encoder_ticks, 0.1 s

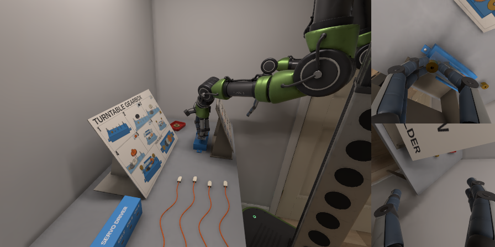R joints -15 -31 119 0 -83 0, 356 -146 172, 68 19 -71, 68 18 71, 126, tips 0 -75 146, 12 74 147, -12 74 147. L joints -6 -17 98 21 -46 146, 401 160 84, 0 0 -100, 87 -49 0, 17, tips 0 18 146, 12 -17 147, -12 -17 147. Torso joints 827. Base. Camera -22 749 443, 61 -69 -39, -75 -66 1
1877,1692,3407,2050,1102,2047,126,0,-75,146,12,74,147,-12,74,147,1983,1859,3159,2288,1529,3712,17,0,18,146,12,-17,147,-12,-17,147,827,0,0,2048

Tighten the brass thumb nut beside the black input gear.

1878,1692,3407,2050,1102,2047,126,0,-75,146,12,74,147,-12,74,147,1983,1859,3158,2289,1529,3712,0,0,5,141,12,-6,143,-12,-5,142,827,0,0,2048
